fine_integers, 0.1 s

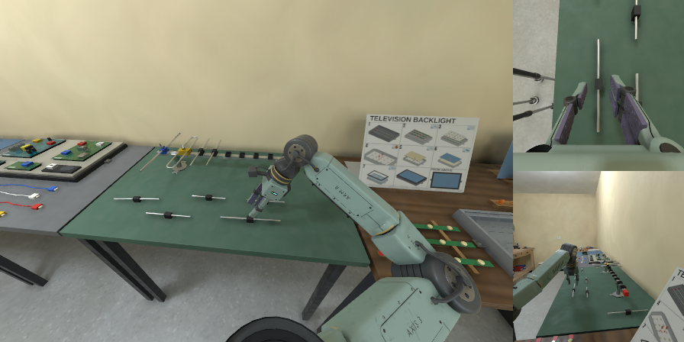R 598 114 77, -8 46 -89, 99 17 0, 38. Base. Camera 240 21 507, 77 19 -61, 24 -97 0
59832,11447,7692,-17679,-20924,-4367,3810,0,0,0

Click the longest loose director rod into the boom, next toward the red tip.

59773,11689,5742,-17683,-20920,-4367,2710,4,10,0
